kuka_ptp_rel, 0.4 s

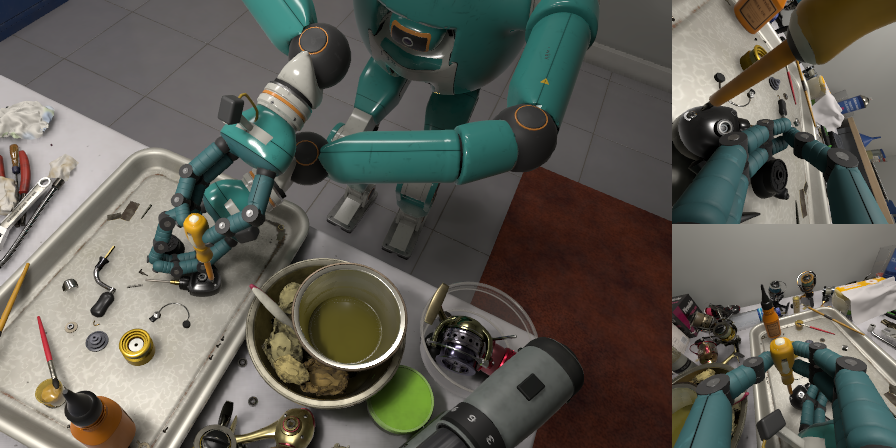R joints 147 38 -102 75 -128 68 6, 784 -22 901, 87 -13 -47, -18 -98 -8, 17, tips 0 -18 145, 12 15 146, -12 16 146. L joints 116 35 -77 70 -155 34 36, 796 -94 782, 81 -46 -35, 1 -60 80, 0, tips 0 7 145, 12 -1 145, -12 -2 146. Torso joints 231. Camera 1026 223 1375, -55 -20 -81, -46 88 9

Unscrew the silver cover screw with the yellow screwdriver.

R: PTP_REL {A1 -0.62, A2 -12.48, A3 -0.16, A4 -17.43, A5 3.84, A6 12.05, A7 2.66}
R: GRIP(1.7)
L: SET_thumb({thumb_x 0.0, thumb_y 1.0, thumb_z 0.1})
